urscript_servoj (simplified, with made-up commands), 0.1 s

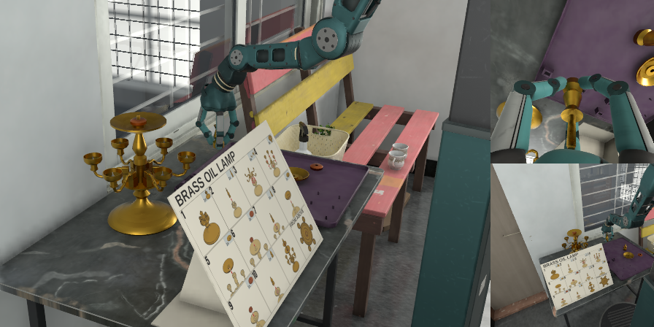R joints 4 18 60 14 -39 158, 536 -12 112, 0 0 -100, -98 -18 0, 21, tips 0 -18 150, 17 10 150, -17 10 151. Torso joints 833. Base. Camera -355 1245 718, 49 -77 -40, -84 -55 3
servoj([0.0634, 0.3154, 1.0386, 0.2439, -0.6852, 2.7637])
rq_move(218)
set_thumb([0.000, -0.018, 0.150])
set_index([0.017, 0.010, 0.150])
set_middle([-0.017, 0.010, 0.151])
set_torso([0.833])
set_base([0.000, 0.000, 0.0000])

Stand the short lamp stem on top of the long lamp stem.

servoj([0.0567, 0.3156, 1.0595, 0.2510, -0.7189, 2.7470])
rq_move(224)
set_thumb([0.000, 0.010, 0.132])
set_index([-0.017, -0.010, 0.123])
set_middle([0.019, -0.011, 0.121])
set_base([0.000, 0.000, -0.0004])
